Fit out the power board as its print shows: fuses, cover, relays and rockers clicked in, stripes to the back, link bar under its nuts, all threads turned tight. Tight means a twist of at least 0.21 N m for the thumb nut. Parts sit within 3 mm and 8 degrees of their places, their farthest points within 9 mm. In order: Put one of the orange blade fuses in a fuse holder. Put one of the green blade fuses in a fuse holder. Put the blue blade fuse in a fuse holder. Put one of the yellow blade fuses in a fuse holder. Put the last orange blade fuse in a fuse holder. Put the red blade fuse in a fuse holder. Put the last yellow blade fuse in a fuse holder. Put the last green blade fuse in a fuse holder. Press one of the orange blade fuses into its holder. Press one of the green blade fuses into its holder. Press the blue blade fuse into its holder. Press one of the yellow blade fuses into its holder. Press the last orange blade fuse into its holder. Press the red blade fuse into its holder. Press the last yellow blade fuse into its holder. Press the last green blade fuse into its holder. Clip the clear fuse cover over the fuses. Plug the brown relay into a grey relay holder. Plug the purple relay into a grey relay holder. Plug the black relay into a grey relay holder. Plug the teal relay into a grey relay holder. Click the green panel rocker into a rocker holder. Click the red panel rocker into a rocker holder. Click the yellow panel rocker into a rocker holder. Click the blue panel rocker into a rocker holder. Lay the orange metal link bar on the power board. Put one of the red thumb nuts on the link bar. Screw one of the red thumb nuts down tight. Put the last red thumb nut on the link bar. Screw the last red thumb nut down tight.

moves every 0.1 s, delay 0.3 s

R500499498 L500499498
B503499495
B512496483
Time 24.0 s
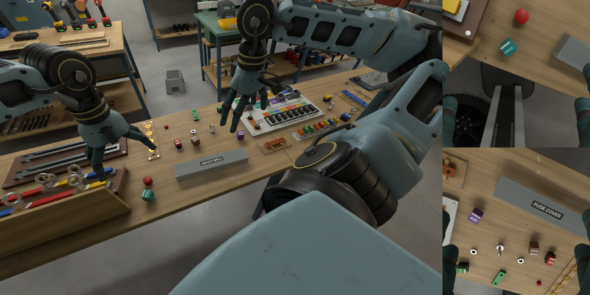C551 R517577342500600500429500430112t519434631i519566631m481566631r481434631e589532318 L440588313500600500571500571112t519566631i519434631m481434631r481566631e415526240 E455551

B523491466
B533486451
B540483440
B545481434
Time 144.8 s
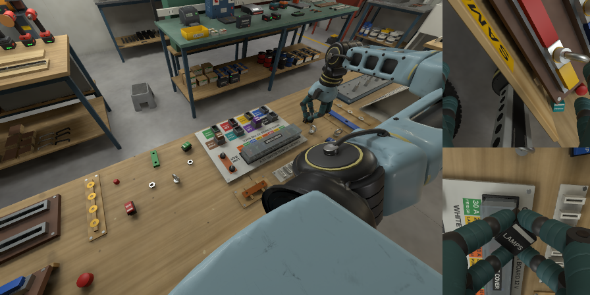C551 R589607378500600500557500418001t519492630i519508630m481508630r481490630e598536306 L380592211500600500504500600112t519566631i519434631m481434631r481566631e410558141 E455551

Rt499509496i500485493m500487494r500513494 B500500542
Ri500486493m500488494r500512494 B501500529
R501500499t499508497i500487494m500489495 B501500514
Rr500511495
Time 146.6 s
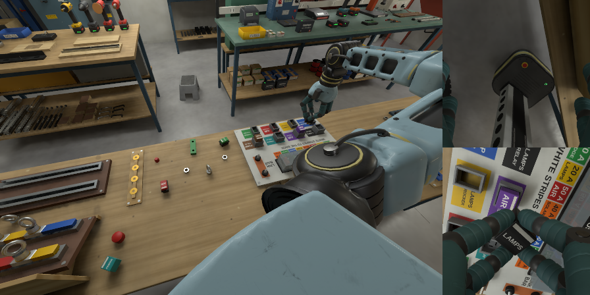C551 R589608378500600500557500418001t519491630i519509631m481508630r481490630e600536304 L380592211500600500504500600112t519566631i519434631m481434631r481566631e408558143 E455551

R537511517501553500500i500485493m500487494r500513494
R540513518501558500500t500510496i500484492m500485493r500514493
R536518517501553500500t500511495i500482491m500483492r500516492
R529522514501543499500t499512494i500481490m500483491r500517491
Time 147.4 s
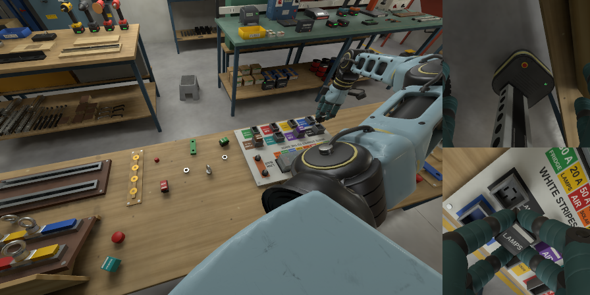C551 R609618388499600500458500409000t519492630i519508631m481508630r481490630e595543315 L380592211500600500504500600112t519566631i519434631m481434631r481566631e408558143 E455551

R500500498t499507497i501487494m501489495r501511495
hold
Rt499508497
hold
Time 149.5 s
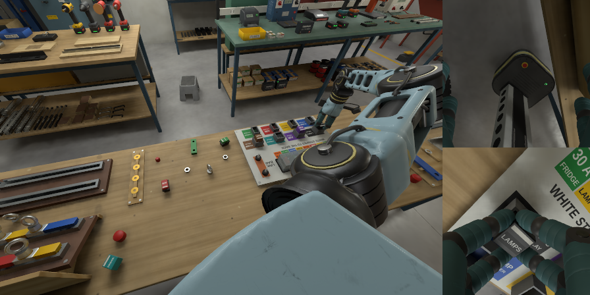C551 R614630388501600502452502412000t519491630i519507629m481506629r481490630e594548320 L381593212500600500504500600112t519566631i519434631m481434631r481566631e409558145 E455551

R500500500t499524486i500467476m500469477r500533478
R500500500m500468477
Rt499522487i500467477m500469478r500532479
Ri500468477
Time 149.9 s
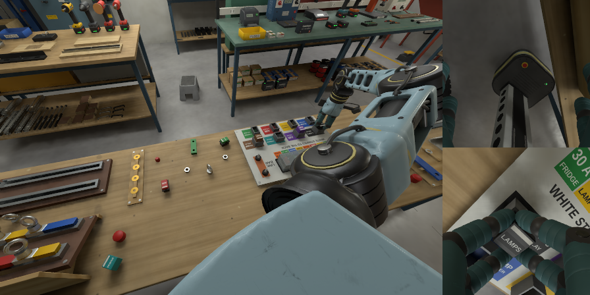C551 R613629388501600501453501412000t520492629i519507629m481506629r481490629e593547319 L380592212500600500504500600112t519566631i519434631m481434631r481566631e408558144 E455551

Rt499521488i500469478m500470479r500531480
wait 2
Rm500470480r500530481 E509500
E532499
E563499
E588498
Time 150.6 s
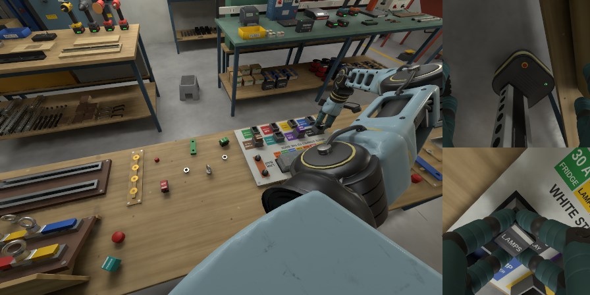C551 R613629387500600501453501412000t520492629i519507629m481506629r481490629e593547318 L380592212500600500504500600112t519566631i519434631m481434631r481566631e408558144 E455551

E596498
E582499
E552499
hold
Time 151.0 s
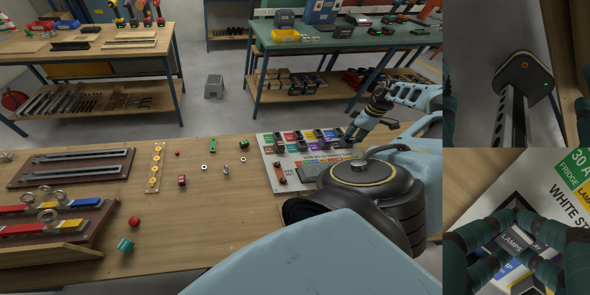C551 R643630360500600500435501424000t520492629i519507629m481506629r481490629e609547297 L379592237500600500525500597112t519566631i519434631m481434631r481566631e392558165 E467551

hold
hold
hold
hold
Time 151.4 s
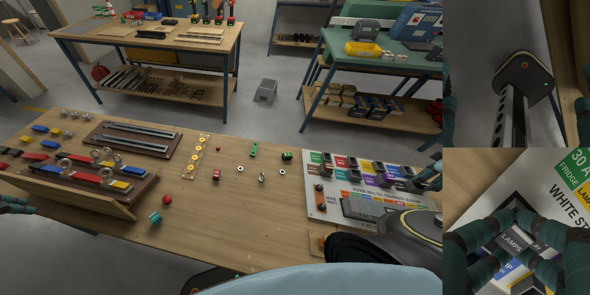C551 R673630316501600500417501445000t520492629i519507629m481506629r481490629e623547265 L385592271500600500551500586112t519566631i519434631m481434631r481566631e378558198 E483550

hold
R500499499t499515492i500477486m500478486r500522488
R500496499t500504498i500493497m500493497r500507497e501501497
R500487499t500499500i500501500m500501500r500499500e501498494
R498476499t500497500i500503500m500503500r500497500e502494491
R491464499500499500500t500495500i500506500m500506500r500495500
R480460498500498500500t499486501i500514500m500515500r500487501
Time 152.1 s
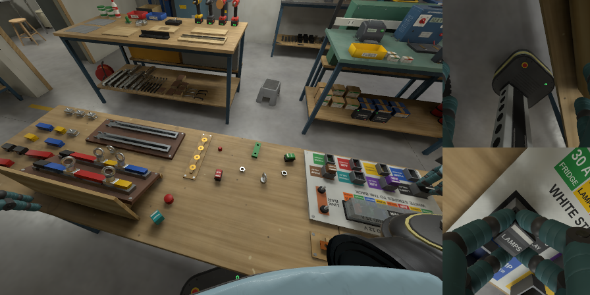C551 R674630314500600500416501445000t520492630i519508630m481507629r481489629e624547263 L386592272500600500551500586112t519566631i519434631m481434631r481566631e377558199 E484550

R462472497500495500500m500514501r500490501
R445485497500493500500t499491501r500493501
R430495498500491500500r500497501e495478469
R421499499500490501500
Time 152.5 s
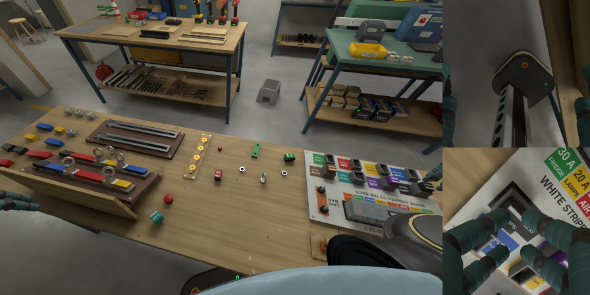C551 R671619314501600500417501445014t520485630i519515630m481514630r481483630e624543258 L386592272500600500551500586112t519566631i519434631m481434631r481566631e377558199 E484550

R416499500500489501500r500498500
R415500501500488502500m500501500r500499500
R415500502499488502500e498494496
R415500504499489502500
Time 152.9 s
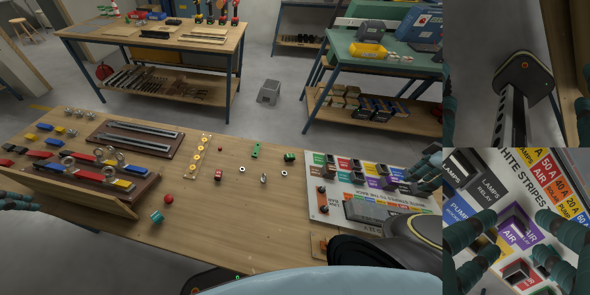C551 R649616314502600500422502437032t519476631i519524631m481523631r481476631e622534247 L386592272500600500551500586112t519566631i519434631m481434631r481566631e377558199 E484550

R415500504500489502500
R415501503500489502500
R415501501500489502500
R415500500499489501500e506521534
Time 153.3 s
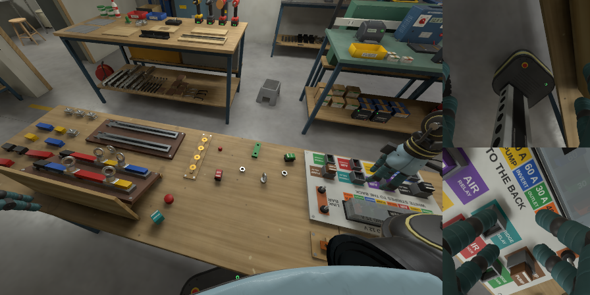C551 R620616315502600500432501427032t519476631i519524631m481524631r481476631e621531245 L386592272500600500551500586112t519566631i519434631m481434631r481566631e377558199 E484550

R416500498500489501500e504529542
R416500496500489501500t500499500e502537549
R416500493500489502500
R416500491500489502500
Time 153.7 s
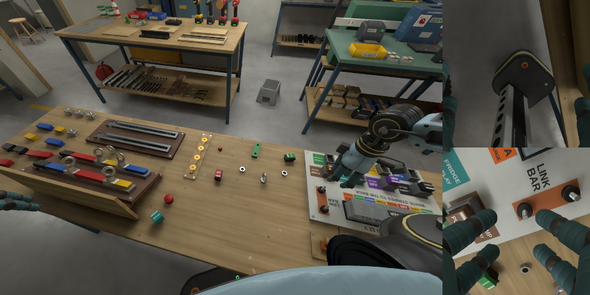C551 R590616316502600500443501418032t519476631i519524631m481524631r481476631e623534253 L386592272500600500551500586112t519566631i519434631m481434631r481566631e377558199 E484550

R417500488500489502500
R417500486500489501500e460566570
R417500484500489501500
R417499482500488501500
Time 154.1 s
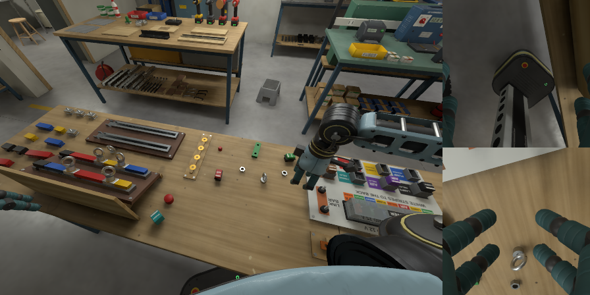C551 R559616315501600500454501411033t519475631i519524631m481524631r481476631e622550273 L386592272500600500551500586112t519566631i519434631m481434631r481566631e377558199 E484550

R416499479500488501500e423537557
R416499477500489501500e419511553
R417499476500489501500e417493546
R418499476500489501500e415484536
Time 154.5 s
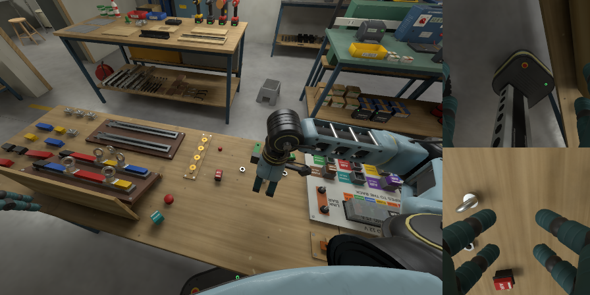C551 R526616309501600500469500405033t519475631i519524631m481524631r481476631e596576302 L386592272500600500551500586112t519566631i519434631m481434631r481566631e378558198 E484550

R419499477500488502500e415483524
R419500478500489502500
R418500480499489502500
R420500482499489502500
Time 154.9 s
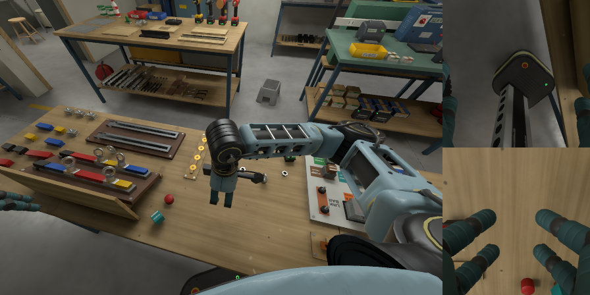C551 R500616302501600500480501402033t519475631i519524631m481524631r481476631e573574314 L386593271500600500551500586112t519566631i519434631m481434631r481566631e378558198 E484550

R427503485499490502500
R439508487500491502500
R458519491500494502500
R475528495
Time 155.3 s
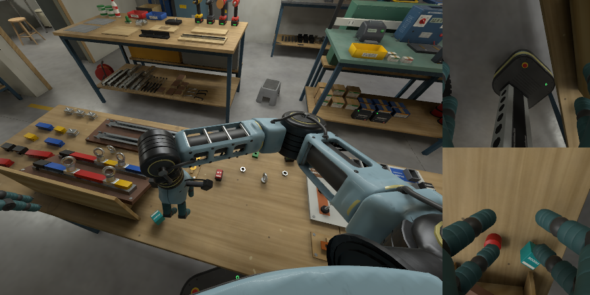C551 R471616295502600500494500400033t519475631i519524631m481524631r481476631e543570316 L386592271500600500551500586112t519566631i519434631m481434631r481566631e378558198 E484550

R490527498
R497519500500499502500
R500510500
R501504500
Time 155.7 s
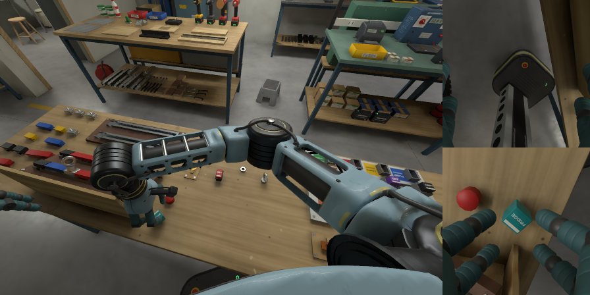C551 R453621292502600500502500400033t519475631i519524631m481524631r481476631e527571310 L387592272500600500551500586112t519566631i519434631m481434631r481566631e379558199 E484550

hold
hold
hold
hold
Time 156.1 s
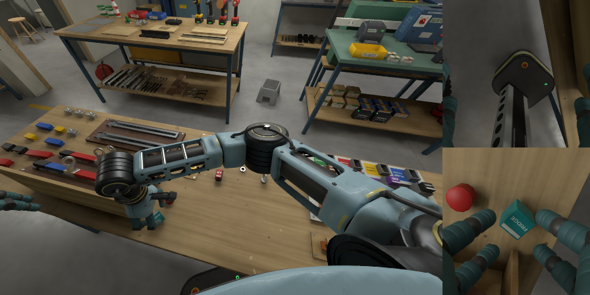C551 R452627291501600500503500400033t519475631i519524631m481524631r481476631e526573309 L386592272500600500551500586112t519566631i519434631m481434631r481566631e378558199 E484550

hold
hold
R502499499
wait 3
R502505500t500505500i500496500m500496500r500505500
R502510500
R502514499500500501500t500505500i500496500r500505500
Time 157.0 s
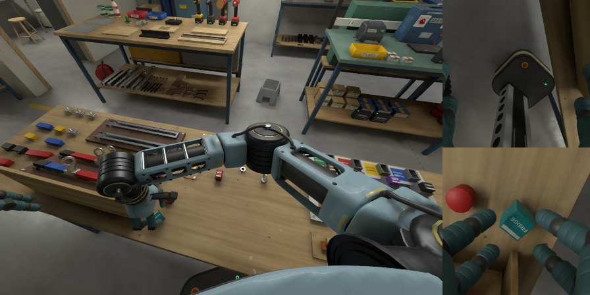C551 R452627291500600500503500400033t519475631i519524631m481524631r481476631e527573309 L386592272500600500551500586112t519566631i519434631m481434631r481566631e378558199 E484550

R502514499t500505500i500496500m500496500r500505500
R502509499t500505500i500496500m500496500r500505500
Rt500505500i500496500r500505500
Rt500505500i500496500m500496500r500505500
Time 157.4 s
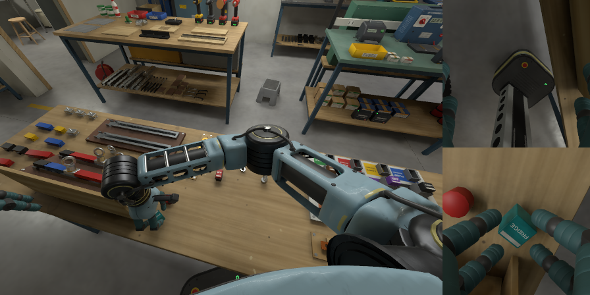C551 R452630291500600500503500400024t519480631i519521631m481521631r481481631e527574309 L386592272500600500551500586112t519566631i519434631m481434631r481566631e378558199 E484550

Rt500505500i500496500m500496500r500505500
Rt500505500i500496500r500505500
Ri500496500m500496500
R502497500i500496500m500496500
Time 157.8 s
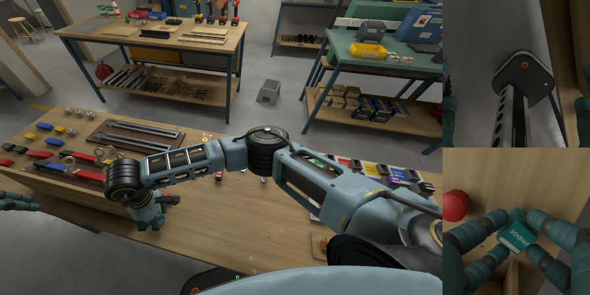C551 R452632291500600500503500400012t519488631i519515631m481516631r481487631e527575309 L386592272500600500551500586112t519566631i519434631m481434631r481566631e378558199 E484550

R502492500i500496500
R501476500t500505498i500495498m500495498r500507497
R502461500500499500500t500513494i500483492m500483492r500520490
R510451501500497500500t500519490i500474485m500474485r500529483
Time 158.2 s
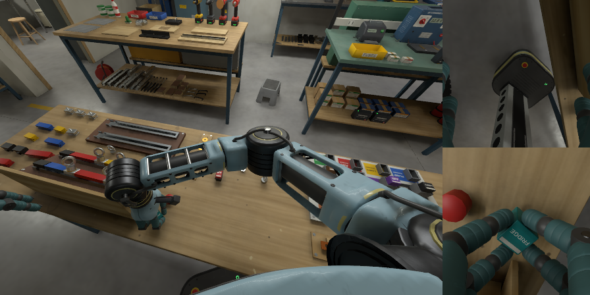C551 R453632292500600500503500400006t519490631i519512631m481513631r481489631e527575309 L386592272500600500551500586112t519566631i519434631m481434631r481566631e378558199 E484550

R521453504500493500500t500515492i500477487m500477487r500524486
R539466509500487500500t499512494i500480489m500479489r500520489
R555482513500482499500t499510495i500481490m500481491r500519490
R567494517500478499500i500482491m500482491r500518490
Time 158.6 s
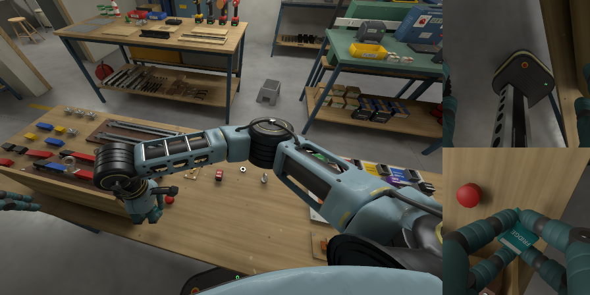C551 R454618292499600500505500400000t519494630i519510630m481511630r481493630e528570311 L386592272500600500551500586112t519566631i519434631m481434631r481566631e378558199 E484550

R573498519500475499500t499510495r500517491
R576500521500474499500i500483491
R577500521500473499500t499509495m500483491
R577501522500473499500
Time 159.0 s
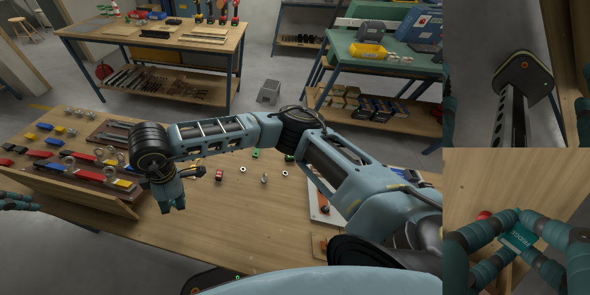C551 R473612297499600500527501404000t519494630i519510630m481511630r481493630e544567317 L386592272500600500551500586112t519566631i519434631m481434631r481566631e378558199 E484550

R577501521500473499500
R577501521500474499500t500512495i500481490m500480490r500519490
R577501520500474498500t500513494i500479489m500478489r500521488
R577500519500474498500i500478488m500478488r500522487
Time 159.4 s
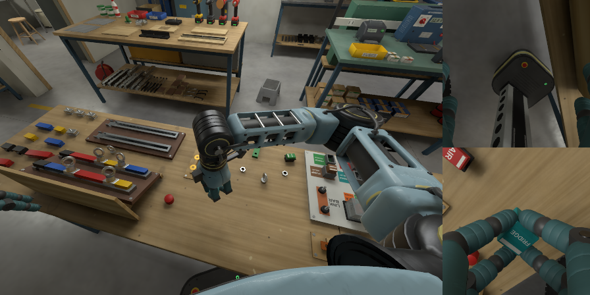C551 R500612305498600500557501418000t519493629i519510630m481511630r481493630e572566317 L386592271500600500551500586112t519566631i519434631m481434631r481566631e378558198 E484550

R578500517500473499500i500479489r500521488
R578500515500473499500t499511494i500481489m500480489r500520489
R578501514500473499500i500481490m500481490r500519489
R579501512500474499500t499510495i500482491r500518490
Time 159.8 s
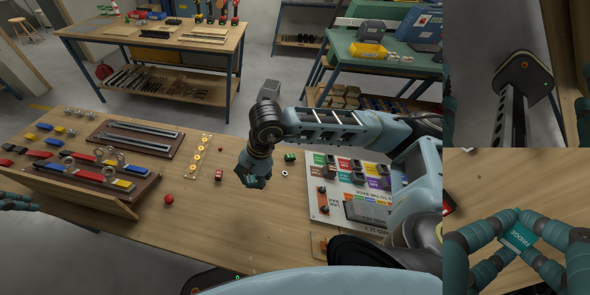C551 R526612312499600500580501440000t519494630i519510630m481510630r481493630e600562304 L386592271500600500551500586112t519566631i519434631m481434631r481566631e378558198 E484550

R579500511500474499500
R579500510501474499500t499511495i500481490r500519489
R579500509501473499500
R579500508501474499500e508485451
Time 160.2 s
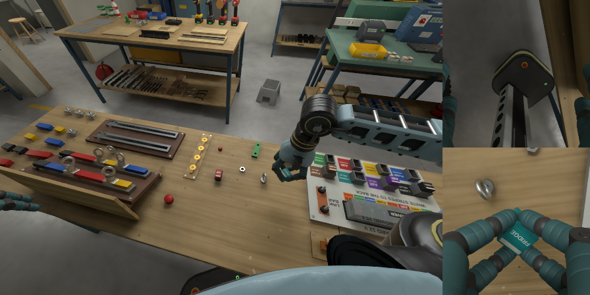C551 R554612318499600499595501469000t519494630i519510630m481510630r481493630e618555281 L386592272500600500551500586112t519566631i519434631m481434631r481566631e378558199 E484550

R579500507500474499500e505490458
R579500507500474499500
R579500507500474499500
R578500508501474499500
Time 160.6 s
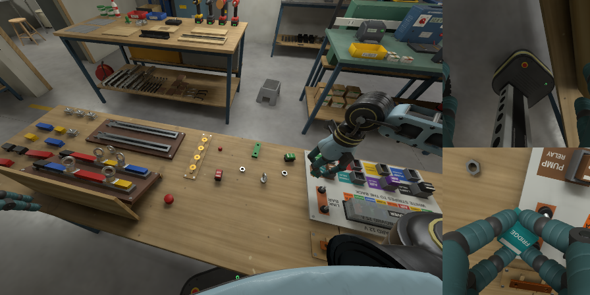C551 R582612321499600500600501501000t519494630i519510630m481510630r481493630e624547260 L386592272500600500551500586112t519566631i519434631m481434631r481566631e377558199 E484550

R574501508501475499500
R563508508501479499500e500502501
R549515506500483499500e501506505
R530523504500490499500t499510495i500482490r500518490
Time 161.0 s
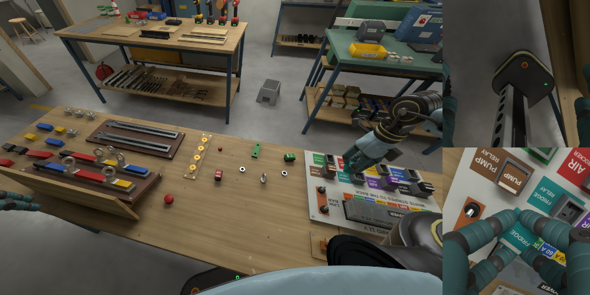C551 R610612324499600500594501533000t519494630i519510630m481510630r481493630e625545251 L386592272500600500551500586112t519566631i519434631m481434631r481566631e377558199 E484550

R515527502500495499500
R506521500
R501511499
Rt500511495i500481490r500519489
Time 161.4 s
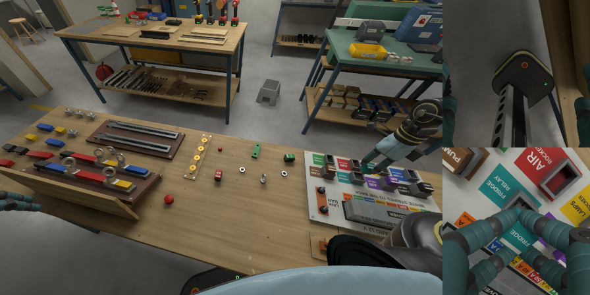C551 R626619326499600499586502550000t519493630i519510630m481510630r481493630e625547252 L386593272500600500551500586112t519566631i519434631m481434631r481566631e377559199 E484550

hold
hold
hold
hold
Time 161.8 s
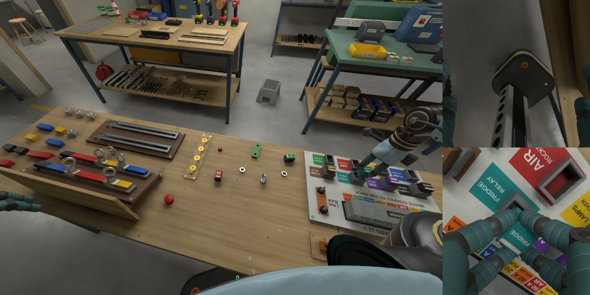C551 R626623327499600499586501551000t519493630i519509630m481510630r481493630e625547253 L386593272500600500551500586112t519566631i519434631m481434631r481566631e377558199 E484550

hold
R499499499
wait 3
R499501498501500499500
R498503497502501499500
R498508497
R499512498
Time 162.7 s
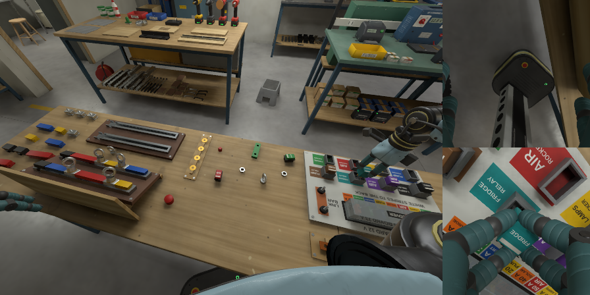C551 R626623327499600499586501551000t519494630i519509630m481510630r481493630e625547253 L386593272500600500551500586112t519566631i519434631m481434631r481566631e377558199 E484550

R500516499
R500517499
R500517499
R500518499
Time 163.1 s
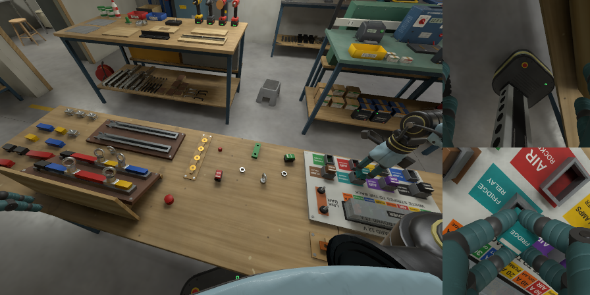C551 R626626326500600501587499550000t519494630i519509630m481510630r481493630e625547253 L386593272500600500551500586112t519566631i519434631m481434631r481566631e377558199 E484550

R501519499t499513494i500481490m500481490r500520489
R501519499t499514493i500479489m500479489r500522488
Rt499514492i500477487m500477488r500523487
R501514499t499515491i500474485m500474486r500525485
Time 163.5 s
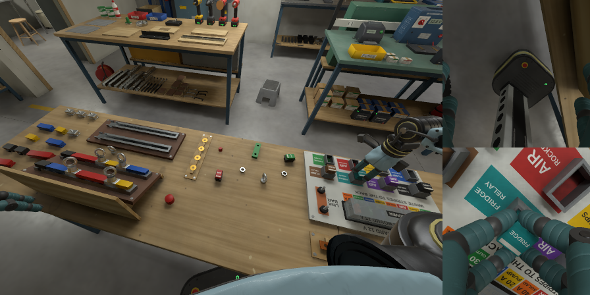C551 R626630327501600502587498550000t519494630i519509629m481510629r481493629e626548255 L386594272500600500551500586112t519566631i519434631m481434631r481566631e378559199 E484550

R501509499t499516490i500472483m500472484r500526483
R501503499t499518489i500470481m500470481r500528481
R501501499t499519488i500469479m500468480r500530479
R501501499t499520488i500468478m500468479r500531478
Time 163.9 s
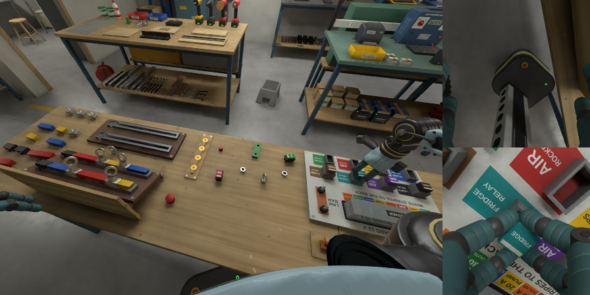C550 R627631327501600502587498550000t519495628i519510629m481511629r481494629e626548256 L386594272500600500551500586112t519566631i519434631m481434631r481566631e379559200 E484550

Ri500468479
hold
hold
R500500499t500510495i500483492m500483492r500517491
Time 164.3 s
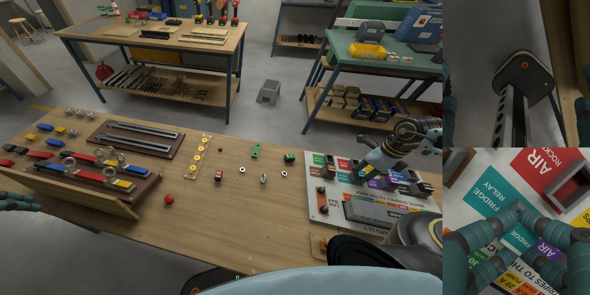C551 R626630326501600501587499550000t519495629i519510629m481510629r481494629e625547254 L386593272500600500551500586112t519566631i519434631m481434631r481566631e378558199 E484550

R500497499t500500499i500501500m500499500r500500499
R500488499t500498500i500502500m500502500r500498500
R499478500500501500500t500496500i500504500m500504500r500496500
R494468502501506500500t499488501i500510500m500511500r500489500e500500492
R487467504501514500500t499474501i500523501m500524501r500475501
R475477510502528501500t499473501i500524501m500524501r500473501
R464489516502542501500t500481501m500517501r500480501
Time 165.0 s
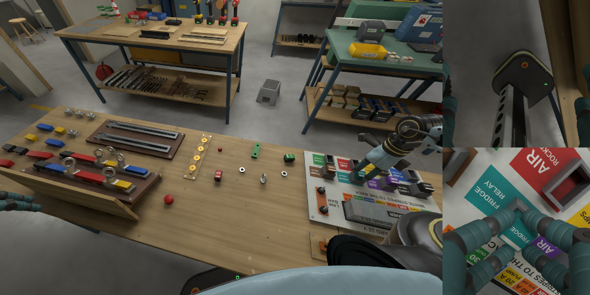C551 R625627326500600501587499550005t520492629i519513630m481513630r481490629e624547253 L386593272500600500551500586112t519566631i519434631m481434631r481566631e377558198 E484550

R454497521503554501500
R449500524504560501500i500504500r500495500
R445500525505563500500
R444500525504564499500t500499500
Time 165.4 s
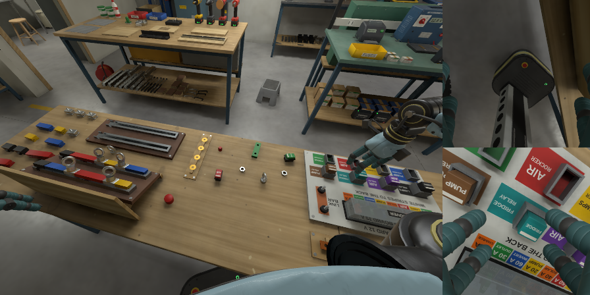C551 R618618330501600503598499522055t519464631i519535631m481536631r481466631e625546254 L386592272500600500551500586112t519566631i519434631m481434631r481566631e377558199 E484550

R444499525504565498500
R445500525504564498500
R449502523503560498500
R454505520502553498500
